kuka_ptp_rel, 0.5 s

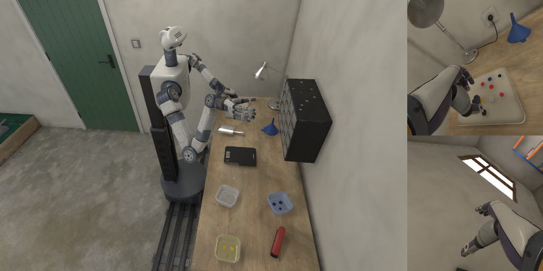R joints 31 34 4 136 -21 -79 116, 523 -417 616, 99 -4 16, -6 -98 16, 96, tips 15 -12 123, 21 106 124, 4 106 125, -13 107 122, -28 104 102. L joints -6 69 -34 133 -2 -66 83, 412 321 121, 18 5 -98, -95 -26 -19, 18, tips 17 -24 106, 17 -70 107, 6 -43 75, -10 -40 66, -21 -39 60. Torso joints 803. Base. Camera 455 -1227 1188, -14 72 -68, 99 15 -5

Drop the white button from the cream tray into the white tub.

R: PTP_REL {A1 -0.04, A2 0.02, A3 0.07, A4 0.05, A5 0.05, A6 0.00, A7 0.00}
L: PTP_REL {A1 5.54, A2 -4.96, A3 -2.63, A4 -10.34, A5 11.37, A6 3.46, A7 -8.96}
L: GRIP(18.3)
